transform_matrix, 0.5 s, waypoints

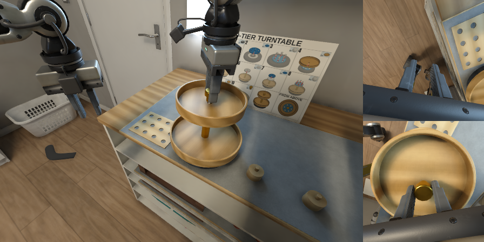R 462 -95 215, 0 1 -100, 100 5 0, 31. L 460 220 171, 0 0 -100, 30 -95 0, 27. Base. Camera 124 -4 422, 75 -4 -66, -5 -100 0
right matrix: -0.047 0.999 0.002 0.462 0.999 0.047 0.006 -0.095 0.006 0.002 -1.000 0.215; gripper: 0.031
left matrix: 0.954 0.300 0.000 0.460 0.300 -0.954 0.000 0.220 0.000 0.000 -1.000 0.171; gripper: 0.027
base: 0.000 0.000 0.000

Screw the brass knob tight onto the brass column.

right matrix: 0.211 0.977 -0.006 0.462 0.977 -0.211 -0.001 -0.095 -0.002 -0.006 -1.000 0.215; gripper: 0.046
left matrix: 0.954 0.298 -0.006 0.460 0.298 -0.954 -0.005 0.220 -0.007 0.003 -1.000 0.171
